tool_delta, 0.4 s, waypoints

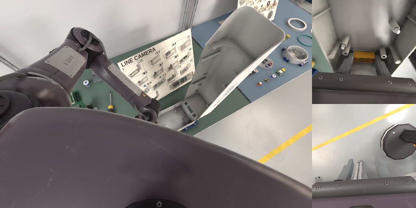R 524 546 -193, 0 100 0, -98 0 -18, 50. L -124 713 109, -33 93 -17, 46 0 -89, 49. Base. Head 20 66. Camera 1593, 0 91 41, 100 0 0

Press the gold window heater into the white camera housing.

R500500500 L500500501500500500515 B500500500
